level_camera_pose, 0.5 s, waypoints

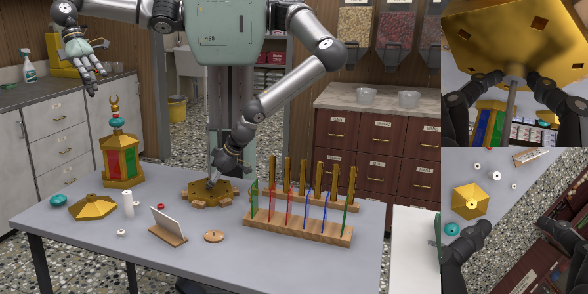R -383 244 1138, 33 90 -29, 44 -42 -80, 51, tips 0 -36 145, 23 101 131, 0 33 146, -23 101 131. L -44 598 1219, -46 86 21, -25 11 -96, 23, tips 0 21 145, 23 -96 135, 0 -20 146, -23 -97 134. Base. Camera 1489, -1 36 93, 100 2 0
R404561535533590471544458420051t500500500i500500500m500500500r500500500 L489650555454586521475511404023t500500500i500500500m500500500r500500500 B500500500

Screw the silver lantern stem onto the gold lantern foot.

R404561535533590471544458420052i500502499r500502499 L489649555455586524469510405007t500478490i500507505m500534483r500506505
